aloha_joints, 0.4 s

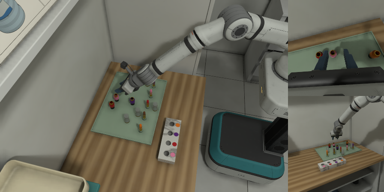R joints -24 64 67 -63 24 -93, 829 259 870, 67 -10 -74, -15 -99 0, 39. Torso joints 536. Camera 513 875 1713, 18 -57 -80, -96 -28 -1
[-0.426, 1.114, 1.170, -1.106, 0.426, -1.628, 0.36, 0.536]

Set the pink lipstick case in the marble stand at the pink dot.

[-0.421, 1.129, 1.144, -1.075, 0.416, -1.672, 0.36, 0.536]
